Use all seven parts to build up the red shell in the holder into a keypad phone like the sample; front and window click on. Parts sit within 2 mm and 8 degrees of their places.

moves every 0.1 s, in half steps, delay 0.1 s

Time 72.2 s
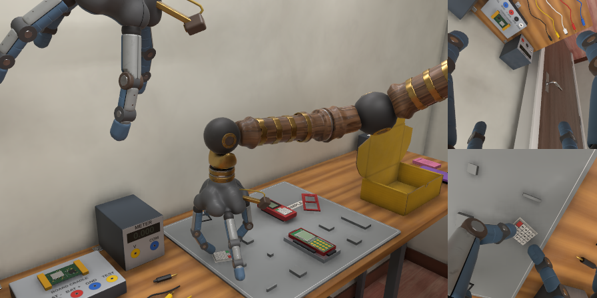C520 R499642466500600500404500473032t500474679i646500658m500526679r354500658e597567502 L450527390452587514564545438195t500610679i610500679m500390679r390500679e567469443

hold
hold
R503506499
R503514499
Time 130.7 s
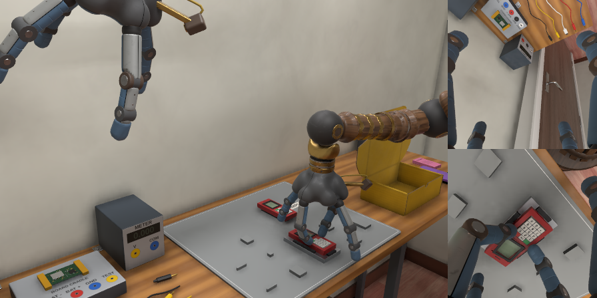C520 R559640476501600500423501436031t500475679i616500677m500526679r383500677e649577526 L450527390452587513564545438195t500610679i610500679m500390679r390500679e566469443

R503500499
R501500498
hold
hold
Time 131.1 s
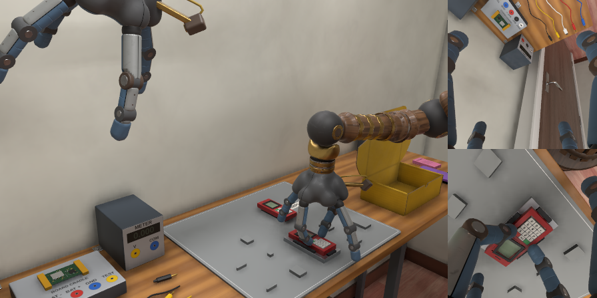C520 R559640476501600500423501436031t500475679i616500677m500526679r383500677e649577526 L450527390452587513564545438195t500610679i610500679m500390679r390500679e566469443

hold
Rt500504498i508500496m500494497r493500496
Rt500499499i517500491m500499498r480500488
Rt500496500i523500486m500503500r478500487
Rr480500487
Ri514500490m500504501r487500489
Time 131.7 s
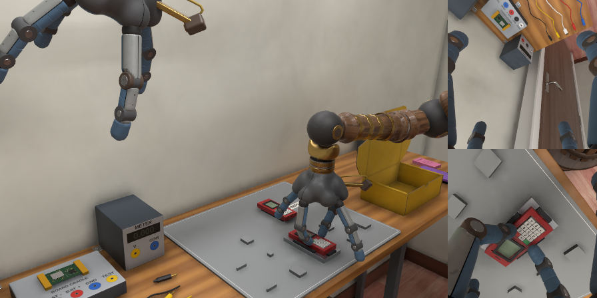C520 R559640476501600500423501436033t500474678i630500669m500526678r367500668e649577526 L450527390452587513564545438195t500610679i610500679m500390679r390500679e566469443

Ri509500493m500502500
Ri507500495r495500496
Rr497500497
Rr495500496
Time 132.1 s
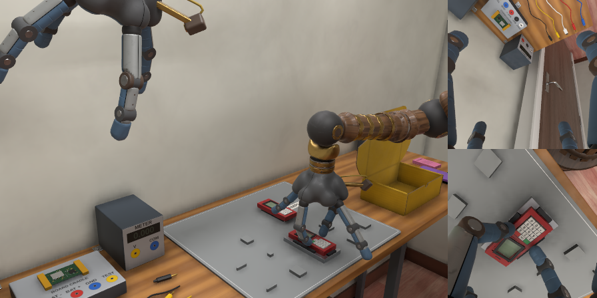C520 R559640476501600501423501436038t500471679i644500660m500529679r359500662e649577526 L450527390452587513564545438195t500610679i610500679m500390679r390500679e566469443

hold
hold
R501494496
R501488498
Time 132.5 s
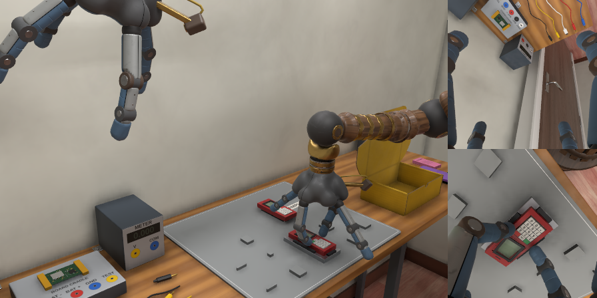C520 R559640476501600501423501436039t500471679i646500657m500529678r354500657e649577526 L450527390452587513564545438195t500610679i610500679m500390679r390500679e566469443

R497486503
R490488511
R483492517
R479496522499500502500
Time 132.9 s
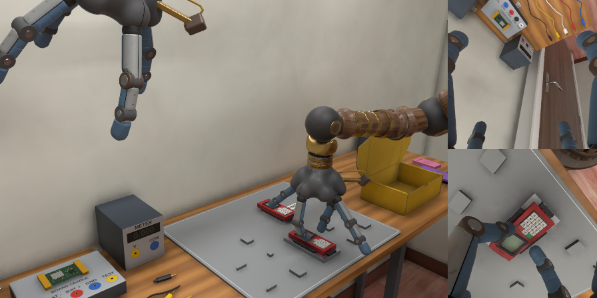C520 R557638478501600501423501436039t500471679i646500657m500529678r354500657e648576527 L450527390452587513564545438195t500610679i610500679m500390679r390500679e566469443

R483500519
R488502515
R494500504
hold
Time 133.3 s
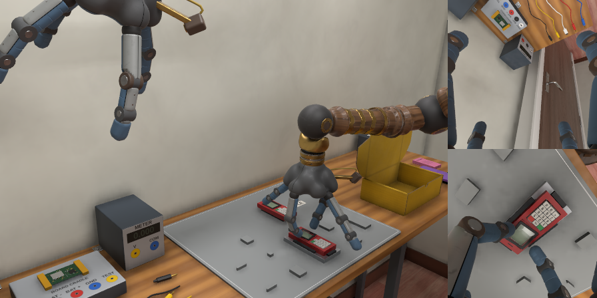C520 R554638482500600500423500436039t500471679i646500657m500529678r354500657e647575528 L450527390452587513564545438195t500610679i610500679m500390679r390500679e566469443

hold
hold
R501502498t500504500m500496500
R501506498
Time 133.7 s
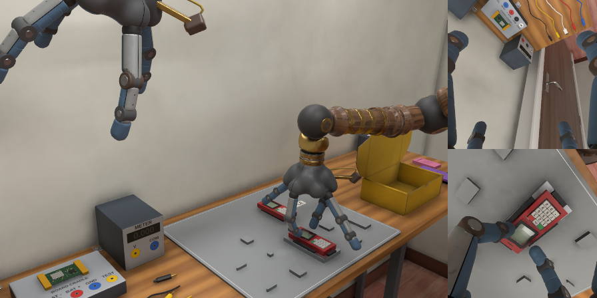C520 R554638482500600500423500436038t500471679i646500657m500529678r354500657e647575528 L450527390452587513564545438195t500610679i610500679m500390679r390500679e567469443

R501506498t500504500m500496500
Rt500502499i498500501m500497499r502500502
R501500496t500502499i496500504m500497499r505500504
Rt500501500i500500499m500499500r501500500
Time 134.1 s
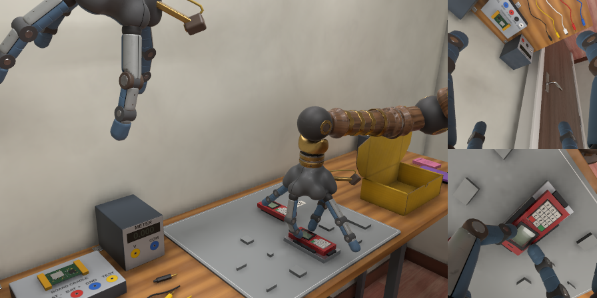C520 R553639482500600500423500436030t500476678i645500659m500525678r354500658e647575527 L450527390452587513564545438195t500610679i610500679m500390679r390500679e566469443

Rt500501500i498500502m500498499r501500501
Rt500501500i495500504r504500503
Rt500501501i502500498m500499501r498500498
Rt500504501m500494502
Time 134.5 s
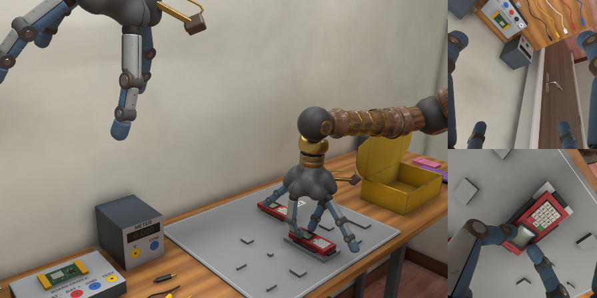C520 R554639482500600500423500436027t500477678i642500661m500523677r358500661e647575527 L450527390452587513564545438195t500610679i610500679m500390679r390500679e566469443

Rm500498501
Rt500505500m500495500
Rt500503499i501500500m500496498r500501500
Rt500503498i497500503m500495498r503500503
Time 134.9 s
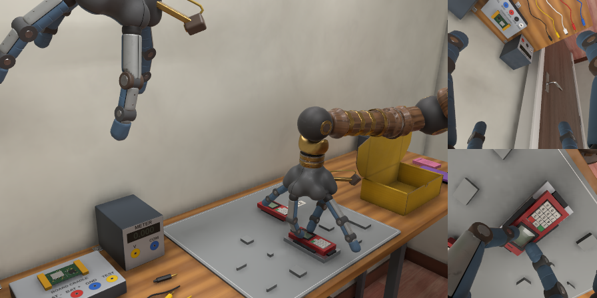C520 R554639482500600500423500436020t500481680i646500657m500520679r354500657e647575527 L450527390452587513564545438195t500610679i610500679m500390679r390500679e566469443

Ri495500505r504500504
Ri493500506r505500505
Ri494500505r507500506
Ri497500502
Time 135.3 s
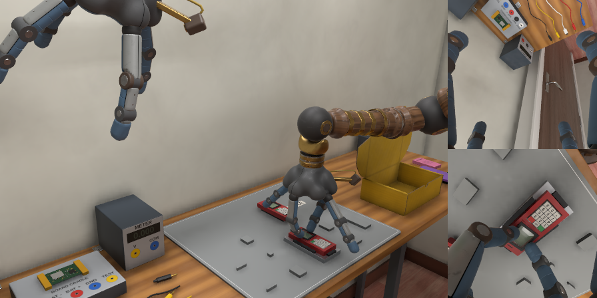C520 R554639482500600500423500436020t500481679i642500661m500520679r357500661e647575527 L450527390452587513564545438195t500610679i610500679m500390679r390500679e566469443

Ri497500502r502500501
Ri497500502r501500501
Ri496500503r502500501
hold
Rr501500500
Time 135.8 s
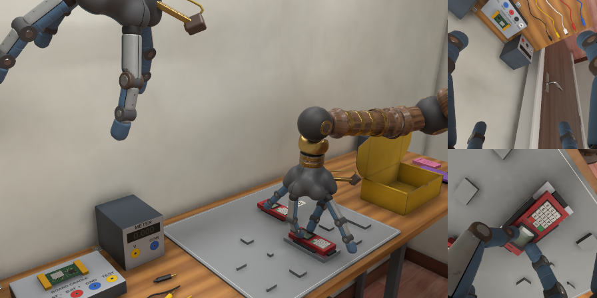C520 R554639482500600500423500436020t500481679i636500665m500520679r362500665e647575527 L450527390452587513564545438195t500610679i610500679m500390679r390500679e566469443

Rr501500501
R501500498500504500500
R501500498500508500500
R501498498500508500500
